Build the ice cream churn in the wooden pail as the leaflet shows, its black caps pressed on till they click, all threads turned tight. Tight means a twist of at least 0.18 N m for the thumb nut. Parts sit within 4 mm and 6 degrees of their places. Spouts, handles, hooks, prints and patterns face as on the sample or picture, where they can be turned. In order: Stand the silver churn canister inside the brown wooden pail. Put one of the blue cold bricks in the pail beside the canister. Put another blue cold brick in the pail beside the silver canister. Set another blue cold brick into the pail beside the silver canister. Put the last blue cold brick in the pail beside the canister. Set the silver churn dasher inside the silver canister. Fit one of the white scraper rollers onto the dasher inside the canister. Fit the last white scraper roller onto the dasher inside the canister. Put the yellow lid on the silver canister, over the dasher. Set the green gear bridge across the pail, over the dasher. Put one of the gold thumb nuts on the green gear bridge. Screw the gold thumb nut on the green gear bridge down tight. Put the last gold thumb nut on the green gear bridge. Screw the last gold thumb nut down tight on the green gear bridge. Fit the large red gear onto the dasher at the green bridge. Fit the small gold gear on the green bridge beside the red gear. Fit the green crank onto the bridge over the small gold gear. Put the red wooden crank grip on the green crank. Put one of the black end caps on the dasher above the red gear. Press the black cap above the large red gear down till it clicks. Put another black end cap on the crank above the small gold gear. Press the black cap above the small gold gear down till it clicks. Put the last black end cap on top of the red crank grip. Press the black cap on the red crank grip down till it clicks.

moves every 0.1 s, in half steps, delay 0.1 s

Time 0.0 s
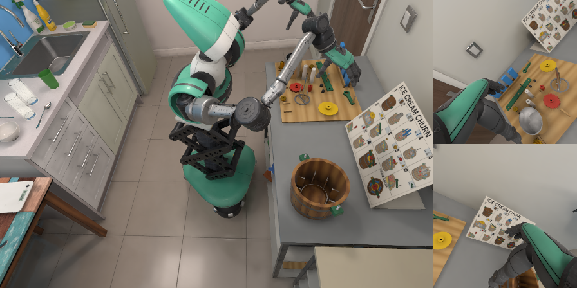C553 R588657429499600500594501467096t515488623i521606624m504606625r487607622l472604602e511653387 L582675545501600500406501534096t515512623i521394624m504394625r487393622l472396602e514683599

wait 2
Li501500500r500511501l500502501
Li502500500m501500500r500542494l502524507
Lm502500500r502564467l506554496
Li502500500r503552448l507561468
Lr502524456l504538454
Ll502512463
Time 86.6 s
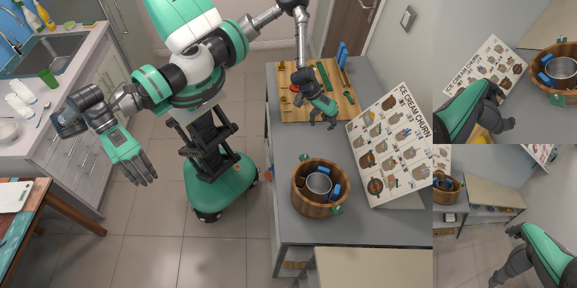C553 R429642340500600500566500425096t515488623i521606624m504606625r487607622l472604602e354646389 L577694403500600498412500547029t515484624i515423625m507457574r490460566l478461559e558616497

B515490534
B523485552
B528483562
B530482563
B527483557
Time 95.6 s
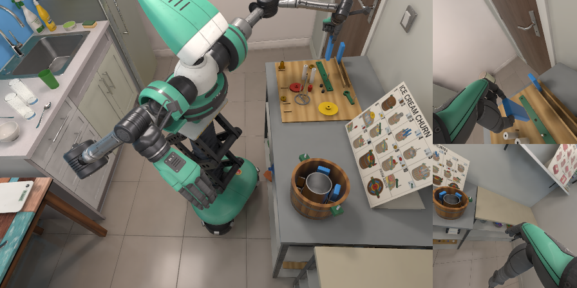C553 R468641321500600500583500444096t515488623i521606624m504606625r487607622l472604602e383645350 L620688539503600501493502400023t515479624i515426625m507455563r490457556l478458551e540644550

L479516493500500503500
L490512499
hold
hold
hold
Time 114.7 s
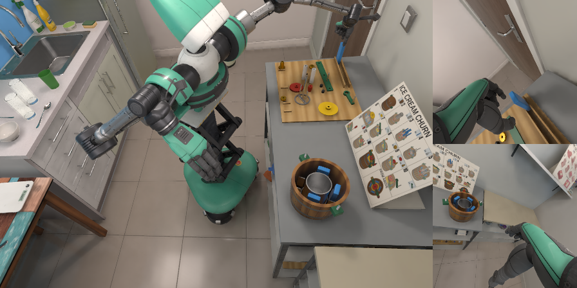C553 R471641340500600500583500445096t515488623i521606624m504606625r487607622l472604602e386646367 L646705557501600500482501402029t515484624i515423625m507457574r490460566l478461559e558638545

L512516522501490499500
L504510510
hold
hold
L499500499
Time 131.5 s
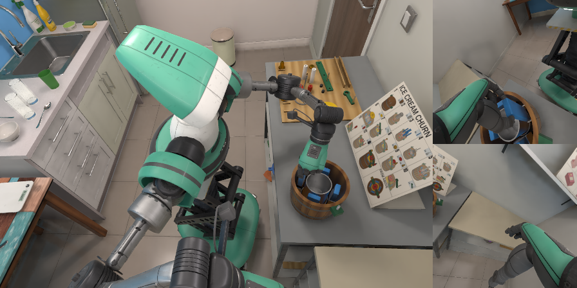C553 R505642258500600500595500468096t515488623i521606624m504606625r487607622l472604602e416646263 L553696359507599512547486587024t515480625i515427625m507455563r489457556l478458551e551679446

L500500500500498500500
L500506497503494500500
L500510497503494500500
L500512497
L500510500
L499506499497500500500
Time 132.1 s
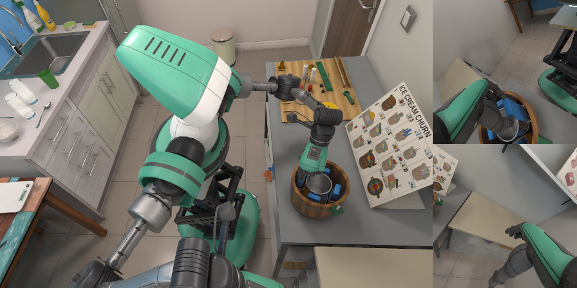C553 R505642258500600500595500468096t515488623i521606624m504606625r487607622l472604602e416646263 L553698359506599514545485588024t515480625i515427625m507455563r489457556l478458551e551680446

Lt502486497i501511498
L499500499496500501500
L499502501497500503500
L501504504496500504500
L503506506494500503500
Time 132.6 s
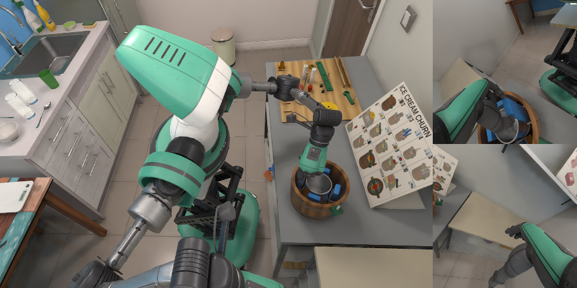C553 R505642258500600500595500468096t515488623i521606624m504606625r487607622l472604602e416646263 L553699358505599511545487588024t516479624i515427625m507455563r489457556l478458551e550681447

L504508507494500503500
L503510508494500503500
L504508507494500503500
Lt500488498i501513498
hold
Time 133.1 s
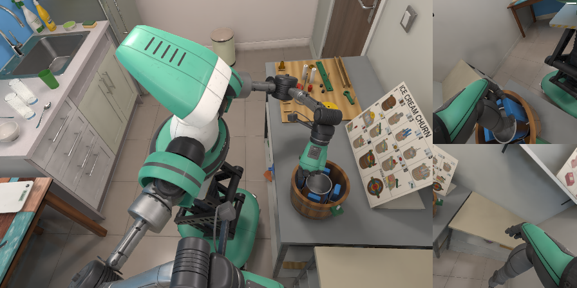C553 R505641259500600500595500468096t515488623i521606624m504606625r487607622l472604602e416646263 L554701360503600507545492589024t516479624i515426625m507455563r489457556l478458551e548683451

hold
hold
L500502503499500501500
L503506506496500501500
L504514510493500504500
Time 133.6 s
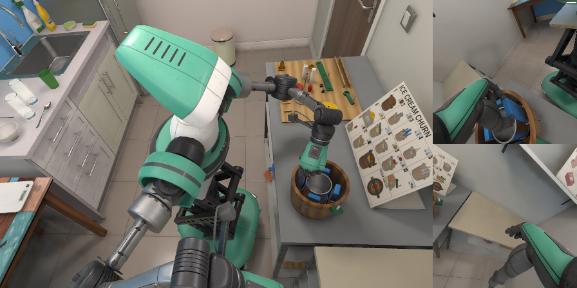C553 R505642258500600500595500468096t515488623i521606624m504606625r487607622l472604602e416646263 L554702360502600506545493589024t516480624i515427626m507455563r489457556l478458551e548683451

L507520513492500506500
L506530511493500504500
L504534510494500503500
L501538504e489510517
L501538501
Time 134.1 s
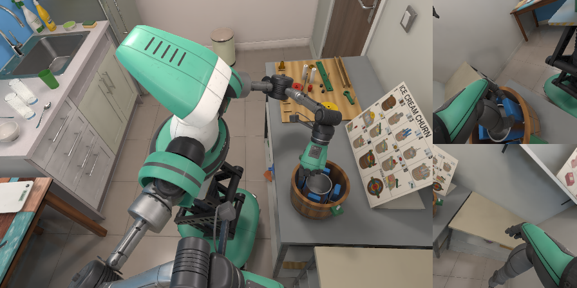C553 R505641259500600500595500468096t515488623i521606624m504606625r487607622l472604602e416646263 L555707362499600500545500589024t516480624i515427626m507455563r489457556l478458551e545687456

L500532500
L499524501
L500514500
L500508500
L500504500t499487497i502513497
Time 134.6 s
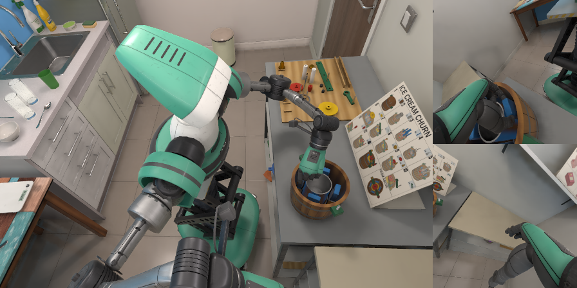C553 R505642258500600500595500468096t515488623i521606624m504606625r487607622l472604602e416646263 L555715363499600500545501589024t516480624i515427625m507455563r489457556l478458551e543689458

L500502500
hold
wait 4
Lt501493499i501506499
Lt500501500i500501500
Li500499500
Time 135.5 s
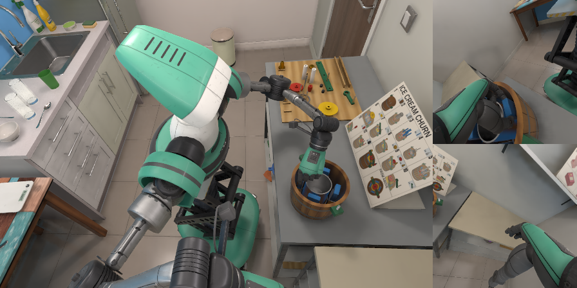C553 R505641258500600500595500468096t515488623i521606624m504606625r487607622l472604602e416646263 L555715362499600500545500589026t514482624i515426625m507455563r489457556l478458551e543689458

Lt500502500i500499500
Lt500501500i500498500
Lt500502500i500498500
Lt500501500
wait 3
L499494501
L499486501
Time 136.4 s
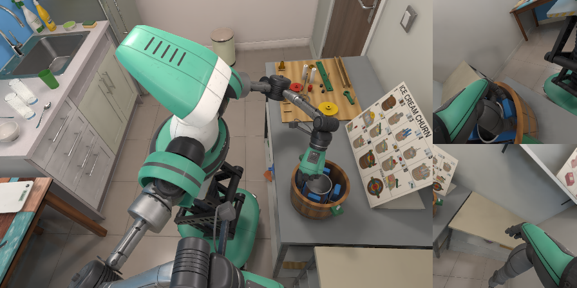C553 R505641258500600500595500468096t515488623i521606624m504606625r487607622l472604602e416646263 L555716362499600500545500589029t514484624i515424625m507455563r489457556l478458551e543689458

L500468500
L500448500m500501504r500501504l501501503
L500432500t501500500m500500506l500501503
L500430500i500499500m500500506r500502507l501502506
L500436500m500500506l500501503
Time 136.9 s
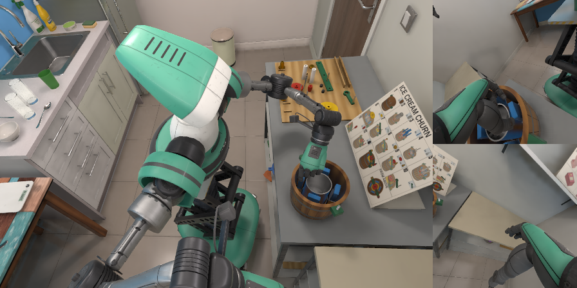C553 R505641258500600500595500468096t515488623i521606624m504606625r487607622l472604602e416646263 L555706363499600500545501589029t514484624i515424625m507456566r490458559l478459553e545686457

L500448500m500501505r500500504l500500503
L500464500r500500502l500500502
L500480500m500501502r500500502
L500490500
Lr500500502l501500501
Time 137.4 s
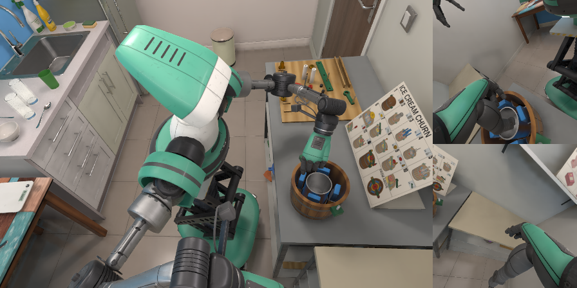C553 R505642258500600500595500468096t515488623i521606624m504606625r487607622l472604602e416646263 L555695362499600500545501589029t515484624i515423625m507456573r490459564l478460558e548682454

hold
Lr500501501
Ll500501501
hold
B498507500
Ll501500500 B494519499
L500500506 B491531499
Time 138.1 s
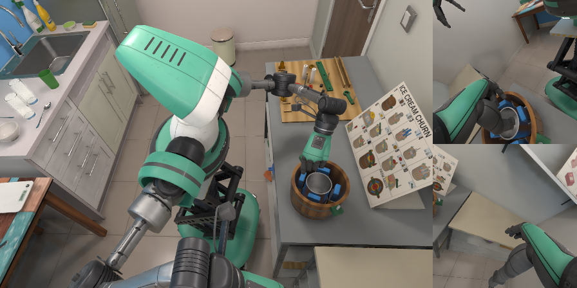C553 R505642258500600500595500468096t515488623i521606624m504606625r487607622l472604602e416646264 L555694362499600500545500589029t515484624i515423625m507457574r490460566l478461560e548682454

B489537499
B489536499
B491529499
B496515500
hold
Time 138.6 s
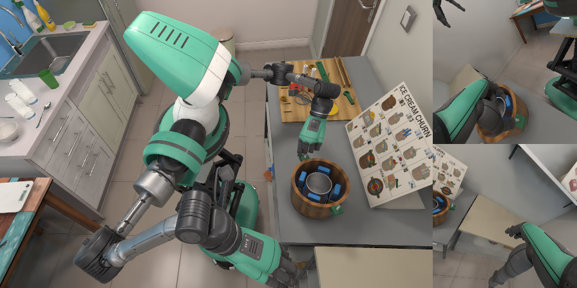C553 R505641278500600499595500468096t515488623i521606624m504606625r487607622l472604602e416646281 L556694381499600499546501589029t515484624i515423625m507457574r490460566l479461559e549682471

hold
hold
hold
hold
hold
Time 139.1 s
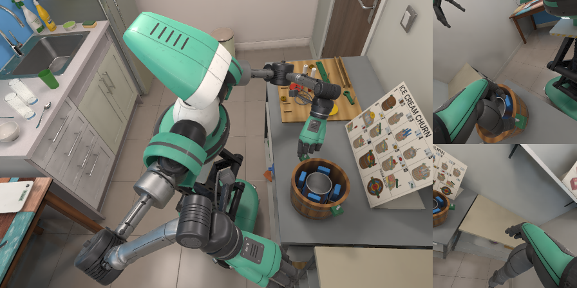C553 R505642276500600500595500468096t515488623i521606624m504606625r487607622l472604602e416646281 L556694380499600500546500589029t515484624i515423625m507457574r490460566l479461559e549682472

hold
hold
hold
hold
Le503490506
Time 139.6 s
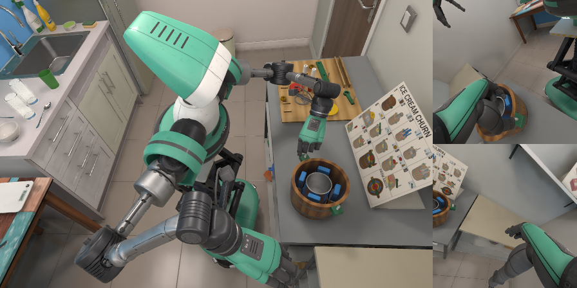C553 R505642276500600500595500468096t515488623i521606624m504606625r487607622l472604602e416646281 L556694380499600500546501589029t515484624i515423625m507457574r490460566l479461559e549682472

Le507464518
Le509438528
L500498500e507426532
Le505428527
L499502501500500500500e503430523
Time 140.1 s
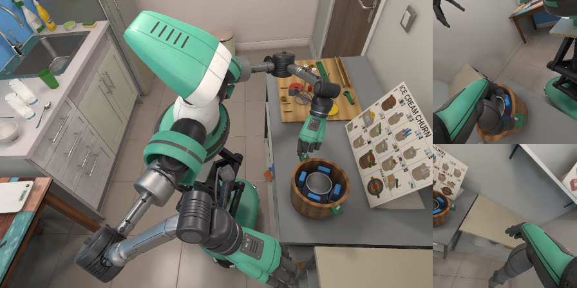C553 R506641277500600500595500468096t515488623i521606624m504606625r487607622l472604602e416645281 L556694380499600500546500589029t515484624i515423625m507457574r490460566l479461559e550672477

Le502430516
Le499432513
Le496434510
Le494432506
Le494436500
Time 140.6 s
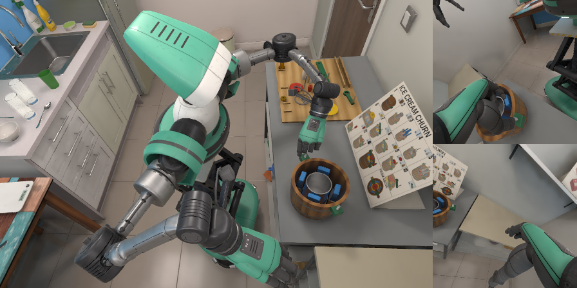C553 R506641277500600500595500468096t515488623i521606624m504606625r487607622l472604602e416645282 L556694380499600500545501589029t515484624i515423625m507457574r490460566l479461559e550654481

Le493434499
L500500500e489434494
Le487436493
L499500501e487442490
L500500503e491464492
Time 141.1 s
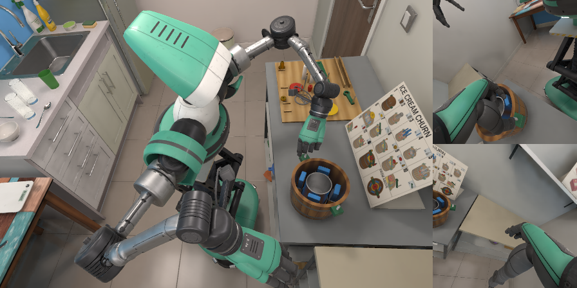C553 R506641277500600500595500468096t515488623i521606624m504606625r487607622l472604602e416645282 L556694380499600499545501589029t515484624i515423625m507457574r490460566l479461559e548638480

Le496486499
hold
hold
hold
L502498513500498500500
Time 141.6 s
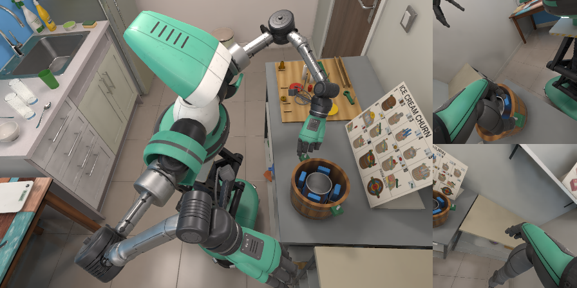C553 R506642277500600500595500468096t515488623i521606624m504606625r487607622l472604602e416646281 L556694381499600499545501589029t515484624i515423625m507457574r490460566l479461559e547633479

L507498530500494500500t500497500i500502500
L515500559500488500500t500495500i500505500
L522500583500482500500
L527500602500478500500t500496500i500505500e449520590
L528500609501478501500t500496500i500505500e442524588
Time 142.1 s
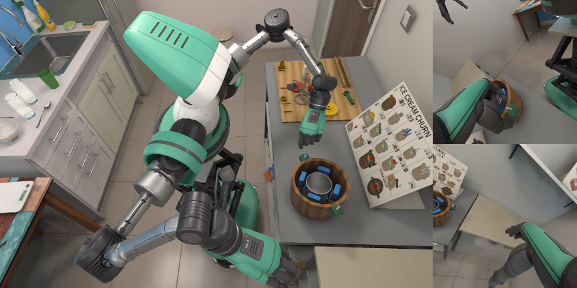C553 R506642276500600500595500468096t515488623i521606624m504606625r487607622l472604602e416646281 L558694391499600499538501592023t515480624i515427625m507457574r490460566l479461559e542636490

L530498610503478500500e439534583
L530500610503476500500t500501500i500501500e436540574
L530500610501476499500t500496499i500505499r500500499l500500499
L530500610500478500500t500499500i500501500r500499500l500500501
L531498611500478500500t500498500i500502500l500499500
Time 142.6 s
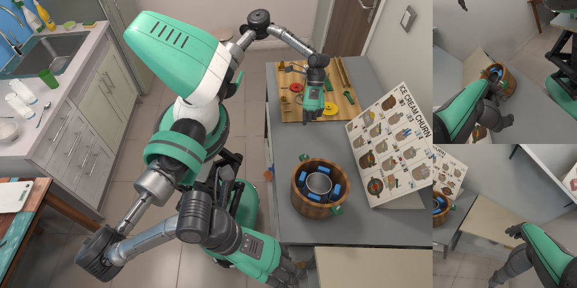C553 R505642277500600500595500468096t515488623i521606624m504606625r487607622l472604602e416646281 L565695418499600499519501598018t515477624i515431625m507457574r490460566l479461559e526645510

L531498611503476500500t501494499i501506499m500500498r500499498l500500499
L530500610503476500500t500499500i500501500m499500500r501500500l501500500
L530500610503476500500i500498500r500501500
L530500610501476501500l500500501
L531498611501476501500
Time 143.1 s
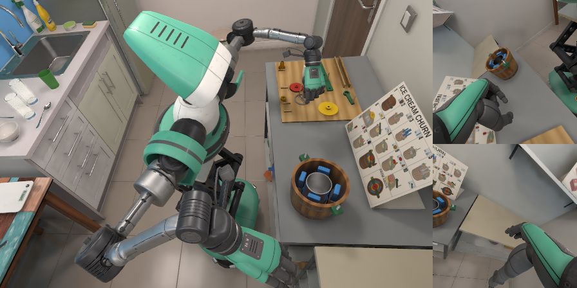C553 R505641277500600500595500468096t515488623i521606624m504606625r487607622l472604602e416646281 L572695446500600498499502600012t515473624i516434625m506457573r490460566l479461559e510658520

L531498611501478499500e463534509
L530498610501478499500e469534506
L530500610501476499500
L530502610503476500500
L527508602501478501500
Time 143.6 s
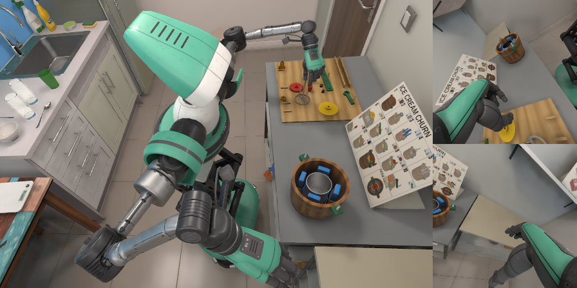C553 R505641277500600500595500468096t515488623i521606624m504606625r487607622l472604602e416646281 L579695473500600498479502598015t515474624i516432625m506457574r490460566l478461560e501666522

L524512590501482501500
L521516568501486499500
L513520547501490499500
L506516523
L503510508
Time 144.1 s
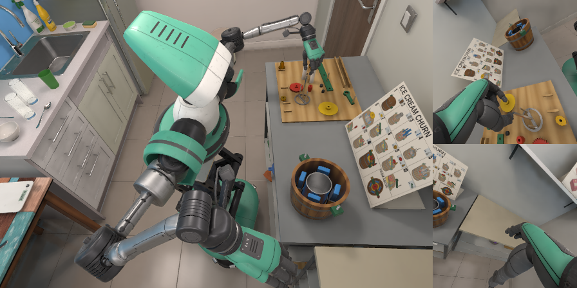C553 R505641277500600500595500468096t515488623i521606624m504606625r487607622l472604602e416646281 L584699494500600498464502593015t515474624i516432625m506457574r490460566l478461560e498667523

hold
hold
hold
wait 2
L500506500500498500500
L500512500
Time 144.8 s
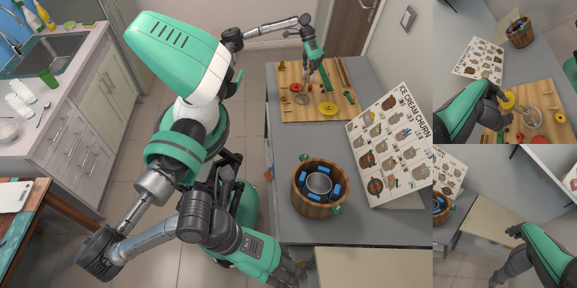C553 R505641277500600500595500468096t515488623i521606624m504606625r487607622l472604602e416646281 L585700495500600499464501593015t515474624i516432625m506457574r490460566l478461560e498667523

L499520499
L500524500
L500526500e493514499
L499526501e496512499
L500524500
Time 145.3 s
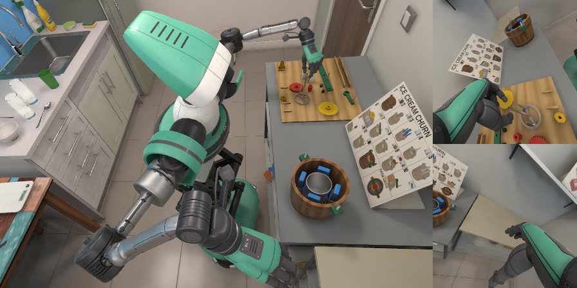C553 R505641277500600500595500468096t515488623i521606624m504606625r487607622l472604602e416646281 L584705495500600499463501593015t515474624i516432625m506457574r490460566l478461560e497668523

L500524500
L500520500
L500514500
L500508500
L500504500
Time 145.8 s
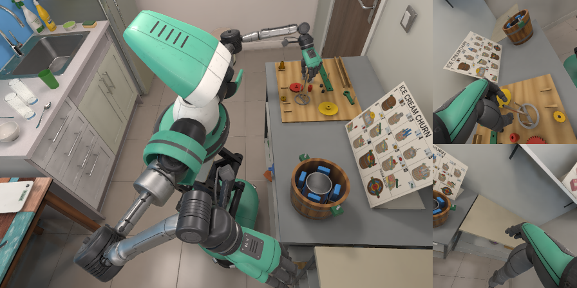C553 R505641277500600500595500468096t515488623i521606624m504606625r487607622l472604602e416645282 L584710495500600499463501593015t515474624i516432625m506457574r490460566l478461560e497669523

hold
hold
Lt500496500i499503500
hold
Lt500496500i500503500
Lt500497500i500504500
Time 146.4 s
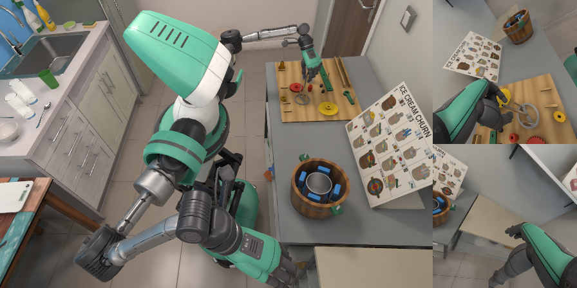C553 R505641277500600500595500468096t515488623i521606624m504606625r487607622l472604602e416645282 L584711495500600499463501593010t515471624i515434625m506457574r490460566l478461560e497669523

Lt500497500i500504500
Lt500497500i500504500
Lt500497500i501504500
Lt500497500i501504500
Lt499497500i500504500
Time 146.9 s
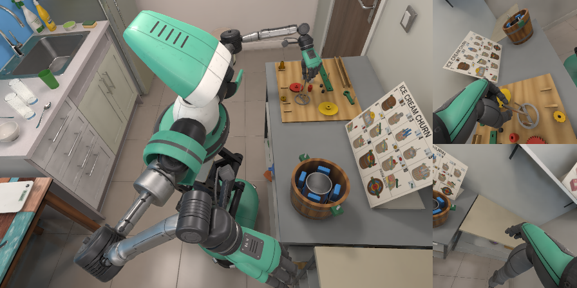C553 R505641277500600500595500468096t515488623i521606624m504606625r487607622l472604602e416645282 L584711495500600499463501593003t515467624i516439625m506457574r490460566l478461560e497669523

Lt500497500i500504500
Lt500497500i500504500
Lt500496500i500505500
Lt500498499i500503499
Lt501489496i502511495m501500498r500499498l501500498
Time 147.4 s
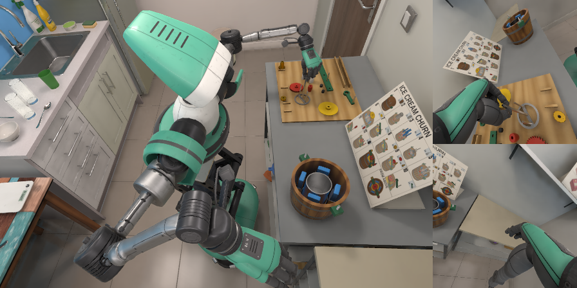C553 R505641277500600500595500468096t515488623i521606624m504606625r487607622l472604602e416645282 L584711495500600499463501593000t515464625i516444626m506457574r490460566l478461560e497669523

Lt502481492i503519491m501500497r500500497
Lt503478491i504520490l501499497
Li504520491m500500497r500500497
Lt502480492m500500497r500500497l501500498
Lm500500497l500500498
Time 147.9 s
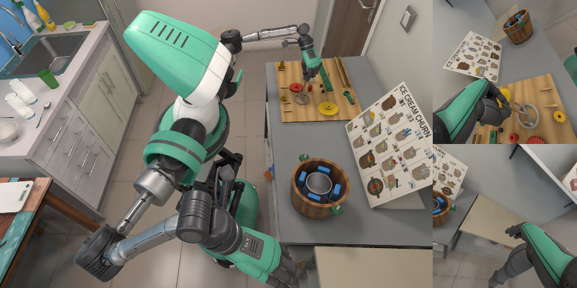C553 R505641277500600500595500468096t515488623i521606624m504606625r487607622l472604602e416645282 L584711495500600499463501593000t515462624i516446625m507457570r490460562l479460556e497669523

Lm500500497r500500497l500500498
hold
Lm500500497r500499497l500499498
hold
Lm500500497r500499498l500499498
L500494500
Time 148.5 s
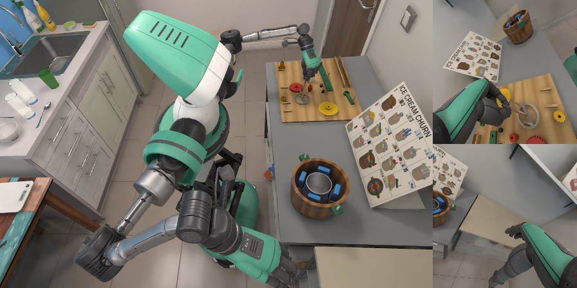C553 R505641277500600500595500468096t515488623i521606624m504606625r487607622l472604602e416645282 L584711495500600499463501593000t515462624i516446625m507456565r490459558l478459553e497669523

L500488500
L499474496t503479491m500499499r500499499l500499499
L498462490
L498446479
L497436466499500501500r500499499
